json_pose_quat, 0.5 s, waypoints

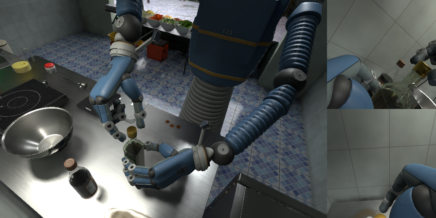R 921 -104 295, 15 52 -84, 95 -30 -1, 26, tips 26 39 198, 28 112 200, 11 70 120, -19 65 106. L 921 -92 144, -7 -94 -34, -100 7 0, 55, tips 27 -36 197, 36 -117 200, 7 -118 199, -22 -116 194. Camera 1167 118 708, -64 -30 -71, -48 88 7
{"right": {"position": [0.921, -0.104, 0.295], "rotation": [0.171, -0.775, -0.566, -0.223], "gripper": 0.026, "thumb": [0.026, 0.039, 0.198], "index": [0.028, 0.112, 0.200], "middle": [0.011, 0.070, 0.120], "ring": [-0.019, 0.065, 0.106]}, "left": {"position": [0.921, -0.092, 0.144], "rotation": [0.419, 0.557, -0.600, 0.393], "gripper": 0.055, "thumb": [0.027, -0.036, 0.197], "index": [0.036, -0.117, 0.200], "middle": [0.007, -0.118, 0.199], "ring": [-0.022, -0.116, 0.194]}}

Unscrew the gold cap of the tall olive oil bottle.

{"right": {"position": [0.920, -0.103, 0.294], "rotation": [0.097, -0.904, -0.327, -0.258], "index": [0.027, 0.111, 0.200], "middle": [0.011, 0.070, 0.119]}, "left": {"position": [0.921, -0.093, 0.144], "rotation": [0.419, 0.558, -0.599, 0.393], "gripper": 0.041, "thumb": [0.028, -0.071, 0.188], "index": [0.036, -0.095, 0.195], "middle": [0.007, -0.108, 0.197], "ring": [-0.022, -0.113, 0.193]}}
